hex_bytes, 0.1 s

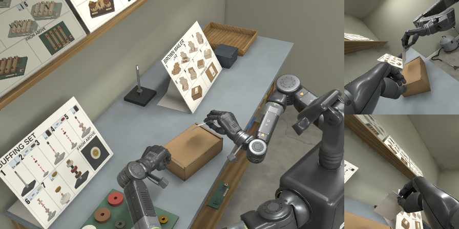R 96 977 1129, -66 42 62, -22 -90 37, 0, tips 14 44 122, 20 53 125, 3 54 123, -12 47 120, -27 53 110. L -67 1038 978, 23 87 44, -41 50 -76, 3, tips 15 -38 124, 21 -55 125, 4 -56 125, -12 -56 122, -28 -58 109. Base. Camera 1177, -3 64 77, 100 4 0

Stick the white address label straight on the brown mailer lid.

7F580181B800800800FFF8008008007FA7EA7F08017FB7F18008008008008008007ED7F7811800800800F7C8008008008008008008008008008008008008008008008067FA800
